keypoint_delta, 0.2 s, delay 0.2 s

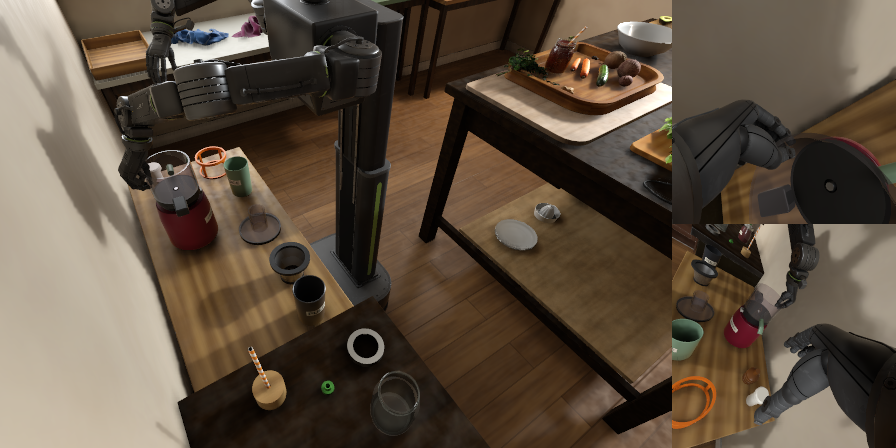R -525 519 1125, -1 99 -14, -7 -14 -99, 81, tips 13 -10 103, 18 89 104, 3 90 105, -11 90 102, -24 88 86. L -502 635 742, 22 96 16, 72 -27 63, 0, tips 12 -34 104, 19 -44 105, 4 -45 105, -9 -36 47, -18 -35 43. Base. Camera 887, 0 73 68, 100 0 0

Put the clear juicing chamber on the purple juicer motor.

R500500500500500500500500500t500500500i500500500r500500500l500500500 L499517499501499501501500501t502473485i497514493m500514492r500501500l501501501 B500500500
